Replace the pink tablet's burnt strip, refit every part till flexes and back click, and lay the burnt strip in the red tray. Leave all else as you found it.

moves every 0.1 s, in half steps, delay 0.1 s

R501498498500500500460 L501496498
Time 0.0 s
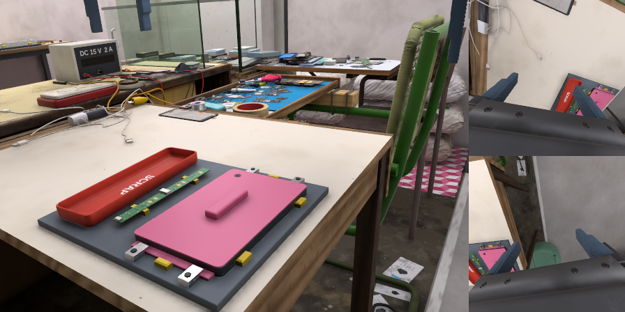C522 R576522357500600500588500452110e626485242 L446510431500600500588500452110e331473381

R488500498500500500460 L492496504
R467506497500502500460 L479496511
R439512497500502500460 L469498516
R418518498500502500460 L470498517
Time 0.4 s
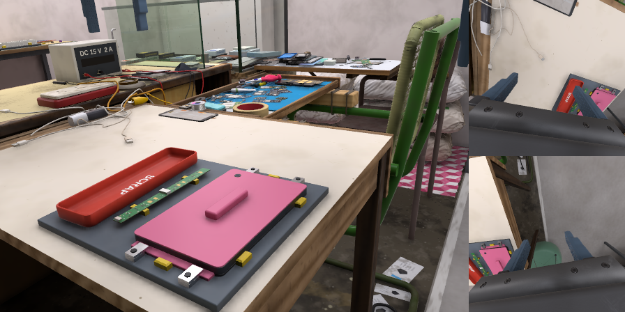C522 R571523357500600500588500452059e626485243 L444510433500600500588500452110e330473380

R405522497500502500500 L479498511
R401524498500504500500e479506556 L490496505
R401524498502504501500
R399524497502504501500
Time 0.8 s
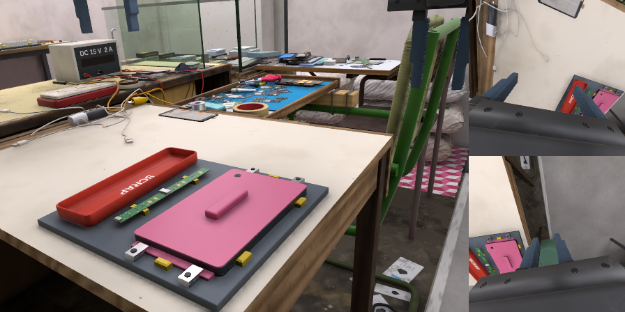C522 R552528357501600500587499450030e623486252 L440510435500600500588500452110e328474379

R401524496
R401524498499504502500
R403524497e468512565
R401524496500504500500e465506566
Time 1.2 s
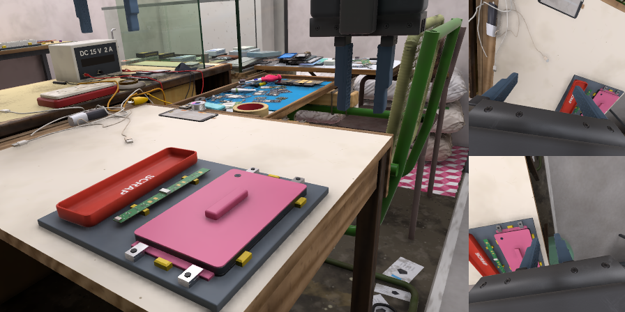C522 R531533357500600500585500448030e618488263 L440510435500600500588500452110e328474379

R403522497
R401522498500502500500
R403524499499504502500
R403522497501504503500
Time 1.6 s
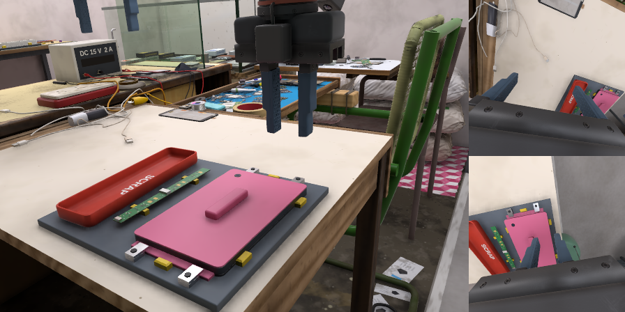C522 R510539357501600500584499446030e610489277 L440510435500600500588500452110e328474379

R417520495
R437514496500502500500e464506546
R463508497e476502530
Re488506515
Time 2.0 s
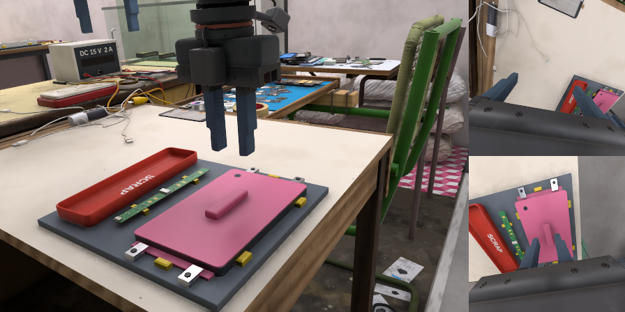C522 R495543357501600500583499444030e602491289 L440510435500600500588500452110e328474379

hold
hold
hold
hold
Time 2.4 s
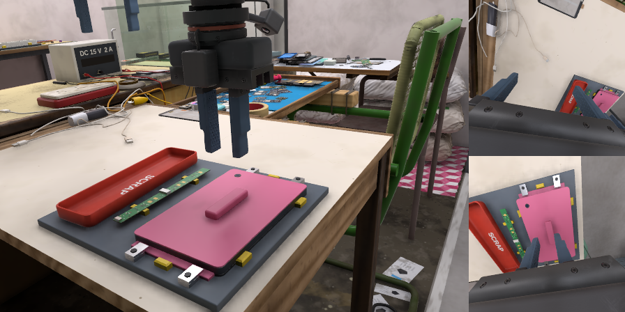C522 R494543356500600500583500444030e601491290 L440510435500600500588500452110e328474379

hold
hold
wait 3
R501494496 L502494494
L502492494
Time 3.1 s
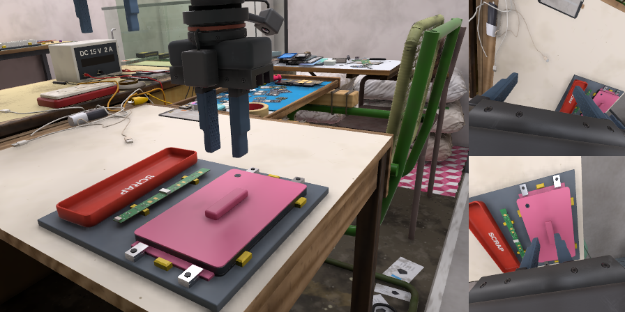C522 R494543357500600500583500444030e601491290 L440510435500600500588500452110e328474379

hold
hold
hold
R498522487
R497548478502502501500
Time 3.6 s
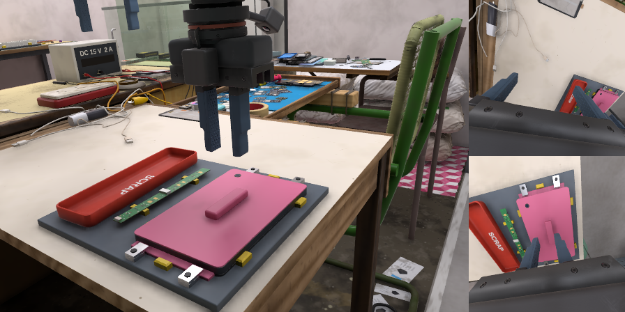C522 R494543356500600500583500444030e601491290 L440509435500600500588500452110e328474379

R497566478
R500566483
R498552487
R500528494
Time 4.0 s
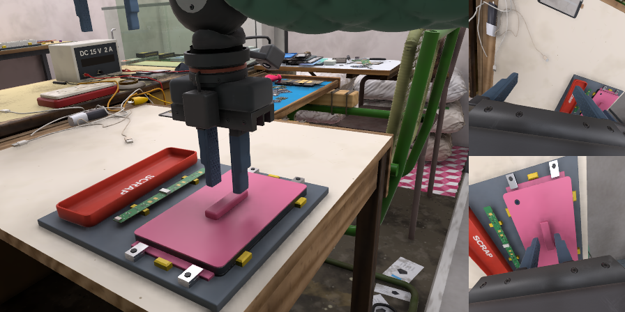C522 R493555353500600500582500443030e602498289 L440509435500600500588500452110e328474379

R501508498
R501500498
hold
hold
R501498498500500500470
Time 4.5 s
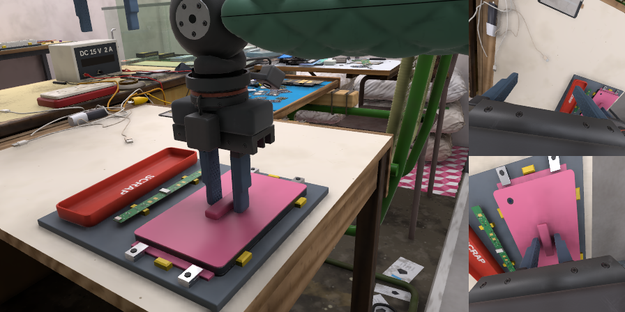C522 R493559352500600500582500443030e602501288 L440509435500600500588500452110e328474379

hold
hold
hold
R501494498
R501486498
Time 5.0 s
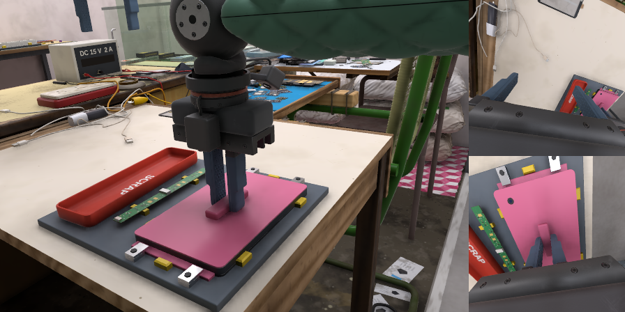C522 R493559352500600500582500443017e602501288 L440510435500600500588500452110e328474379

R501476503
R505472527e491484512
R509478558
R512488585
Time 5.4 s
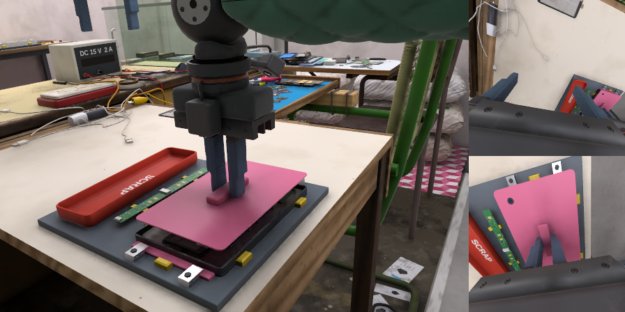C522 R494555356500600500582500443017e601498289 L440509435500600500588500452110e328474379

R513496598
R516496604
R516496602e459504543
R516496604e456502544
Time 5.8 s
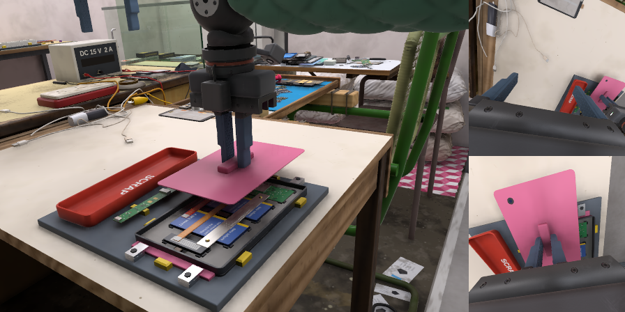C522 R497555377500600499582500443017e595498296 L440510435500600500588500452110e328473379

R514494603e451500548
R514496603e449506547 Le514508507
R517494604e444504550
R516494604 Le511496506
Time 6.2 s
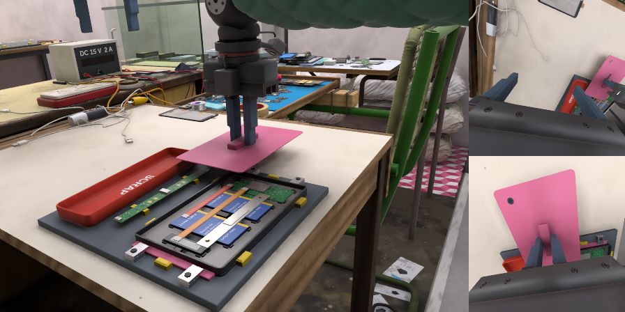C522 R499555399500600499582500443017e586497305 L440510435500600500588500452110e328474379

R516498604
R515498605
R515508599
R511528574
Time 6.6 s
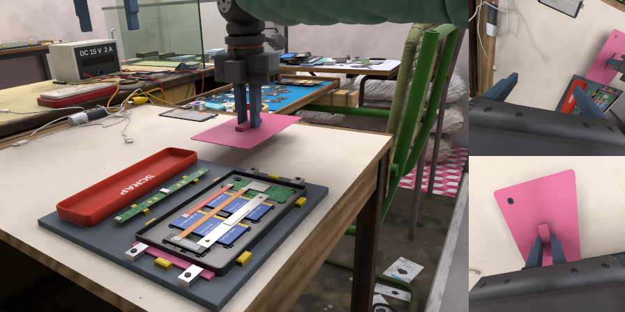C522 R503555421500600499582500443017e575497314 L440510435500600500588500452110e328473379

R507546545
R506542519
R501524503
R501508498
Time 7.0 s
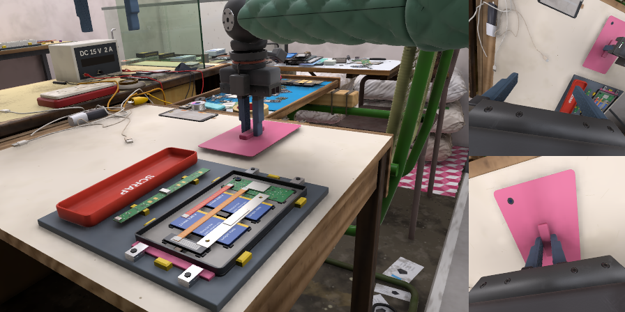C522 R504563430500600500582500443017e567502319 L440510435500600500588500452110e328473379

hold
hold
hold
R501498496500500500510
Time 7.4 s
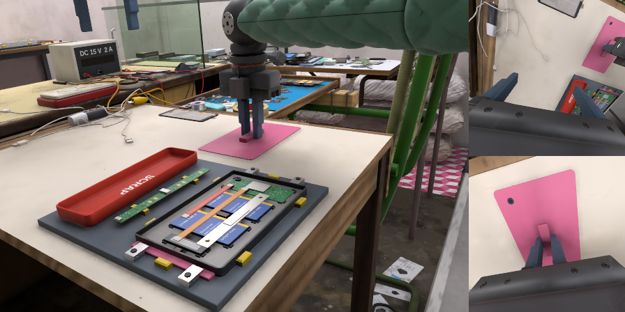C522 R504564430500600500582500443017e567502319 L440509435500600500588500452110e328473379

R501496496500500500505
R501496498
R501496498
R501494498
R501482498
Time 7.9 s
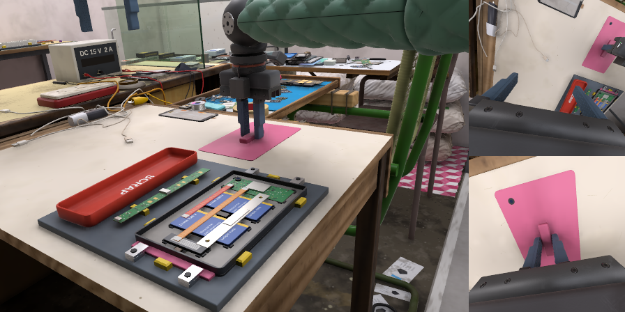C522 R504564430500600500582500443022e566502319 L440509435500600500588500452110e328473379

R500466494e488486509
R496452477503500499500
R490450456
R480466427505500498500
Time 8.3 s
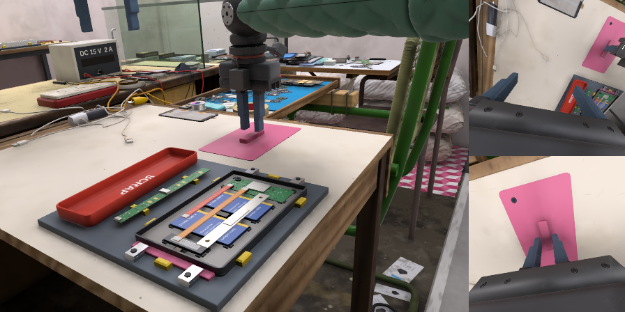C522 R504559428501600501582500443022e568499318 L440510435500600500588500452110e328473379

R476486408506502496500e543500471
R474496397506500496500e543498471
R474498397505500498500e540498472
R474500395503500497500
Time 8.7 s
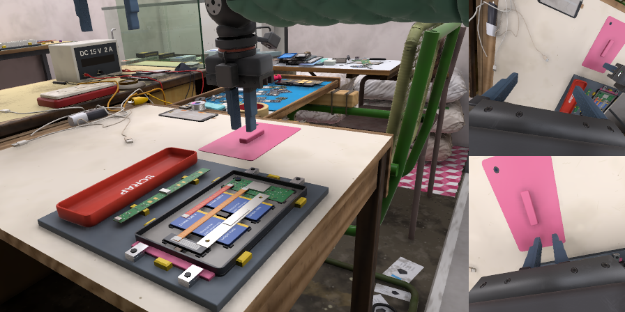C522 R499555411503600505582500443022e578496311 L440509435500600500588500452110e328473379

R474496397504500495500
R473498394506500496500
R472496396506500496500
R474498397505500498500e522502480
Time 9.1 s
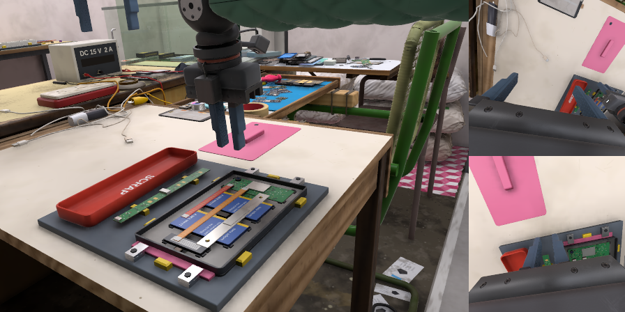C522 R493555390506599509582500443022e587495304 L440509435500600500588500452110e328474379

R472498396503500497500e519498482
R476498397504500495500e516498485
R474500401504500495500e510504491
R478494420503500497500e507500492 Le511500506
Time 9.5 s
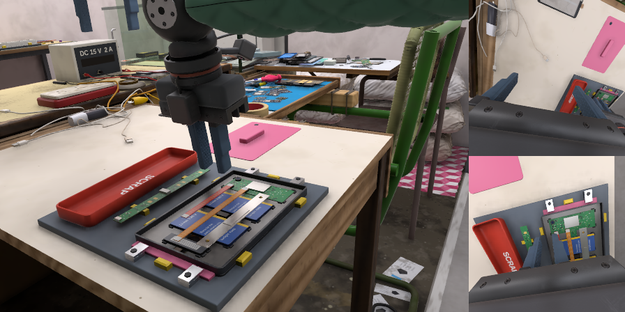C522 R488555369509599513582500443022e592494299 L440510435500600500588500452110e328474379

R484498439503500499500e506502494
R493500468 Le512512507
hold
hold
